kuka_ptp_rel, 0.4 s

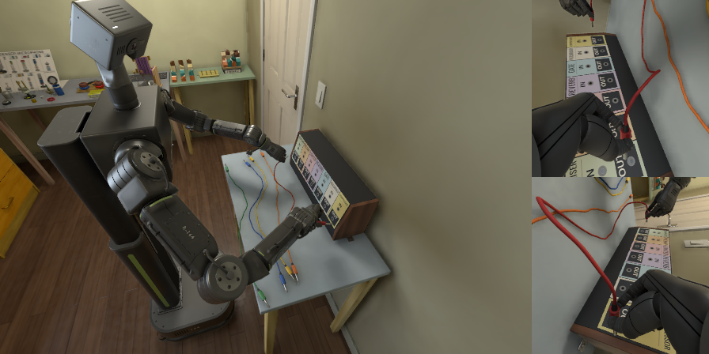R joints 39 52 -57 93 64 -29 -60, 589 -229 117, 63 -15 -76, 21 98 -1, 3, tips 13 28 104, 14 49 106, 5 38 53, -8 35 48, -18 35 43. L joints 29 38 -46 100 24 -47 -28, 580 163 116, 58 31 -75, -44 90 4, 3, tips 13 -29 104, 13 -50 105, 5 -38 53, -8 -35 48, -18 -34 43. Torso joints 812. Base. Camera 238 -688 851, 21 70 -68, 96 -28 1

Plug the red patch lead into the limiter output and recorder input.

R: PTP_REL {A1 5.48, A2 -4.18, A3 -0.86, A4 -0.83, A5 13.20, A6 -9.07, A7 -12.85}
R: GRIP(0.0)
L: PTP_REL {A1 11.65, A2 -0.28, A3 -8.42, A4 -6.32, A5 31.98, A6 2.79, A7 -28.02}
L: GRIP(0.0)
